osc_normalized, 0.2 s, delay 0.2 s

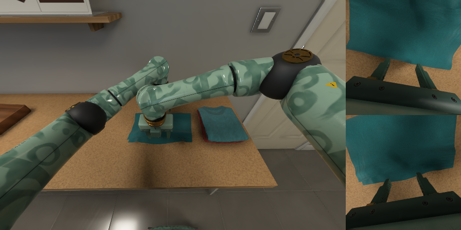R 465 57 866, 14 1 -99, 1 -100 -1, 65. L 627 54 867, 0 1 -100, 0 100 1, 65. Base. Head 0 46. Camera 195 0 1265, 70 0 -72, 0 -100 0

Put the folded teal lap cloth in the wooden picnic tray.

[0.000, 0.000, -0.053, 0.013, 0.015, -0.001, -0.18, -0.004, 0.001, -0.048, 0.000, 0.000, 0.000, -0.18, 0.000, 0.000, 0.000, 0.000, 0.000]
